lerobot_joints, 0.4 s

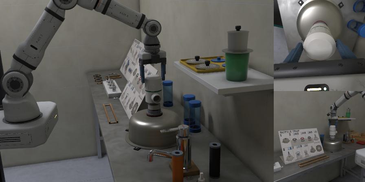R joints -8 30 89 0 62 -101, 629 75 1077, -1 0 -100, 95 31 -1, 85. Torso joints 546. Base. Camera 541 -1383 1450, 1 96 -28, 100 -2 -5
{"j1.pos": -7.5, "j2.pos": 30.0, "j3.pos": 88.5, "j4.pos": 0.1, "j5.pos": 62.1, "j6.pos": -100.5, "grip.pos": 77, "t1.pos": 546.3, "forward.pos": 0.0, "left.pos": 0.0, "turn_left.pos": 0.0}

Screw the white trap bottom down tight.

{"j1.pos": -7.5, "j2.pos": 30.1, "j3.pos": 88.5, "j4.pos": 0.1, "j5.pos": 62.1, "j6.pos": -100.6, "grip.pos": 57, "t1.pos": 546.3, "forward.pos": -0.2, "left.pos": 0.0, "turn_left.pos": 0.0}
